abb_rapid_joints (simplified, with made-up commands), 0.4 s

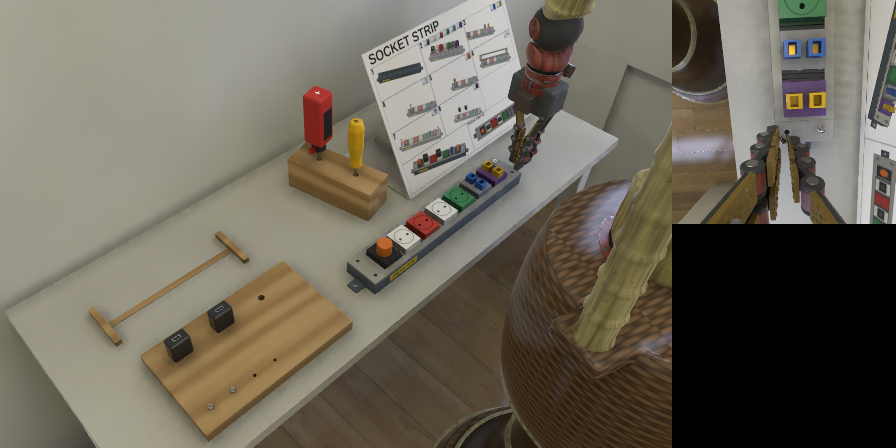R joints 16 11 50 103 2 17 -124, 436 -110 74, 0 1 -100, 96 28 0, 8. Torso joints 260. Base. Camera -268 649 879, 62 -31 -72, -44 -90 0
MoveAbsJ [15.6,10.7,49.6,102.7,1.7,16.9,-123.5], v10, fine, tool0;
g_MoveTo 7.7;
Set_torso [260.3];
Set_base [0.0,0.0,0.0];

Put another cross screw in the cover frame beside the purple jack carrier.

MoveAbsJ [15.6,11.7,50.1,101.8,0.6,15.8,-122.6], v30, fine, tool0;
g_MoveTo 0.0;
Set_base [-0.1,0.2,0.0];
